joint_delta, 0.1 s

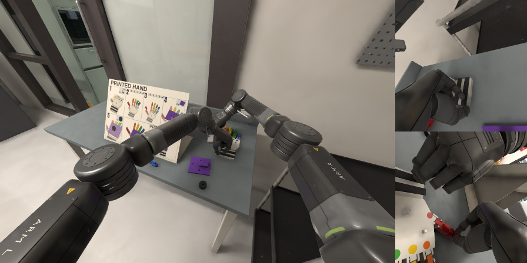R joints 92 28 -82 31 125 -85 -111, 653 -246 27, 25 12 -96, -28 96 5, 0, tips 16 37 125, 17 54 126, 6 45 63, -10 43 56, -22 41 51. L joints 90 -15 -82 44 101 -61 -38, 514 -236 27, 0 -1 -100, 2 100 -1, 5, tips 15 -32 125, 15 -62 126, 6 -44 74, -10 -40 66, -21 -40 60. Torso joints 213. Base. Head -14 32. Camera 143 -23 471, 76 -20 -62, -24 -97 3

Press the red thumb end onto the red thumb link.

R500499500498500499500500t502510497i500490497m500500500r500500500l501500500 L498499497497498500500501t501500500i499498501m500500500r500500500l500500500 B500500500
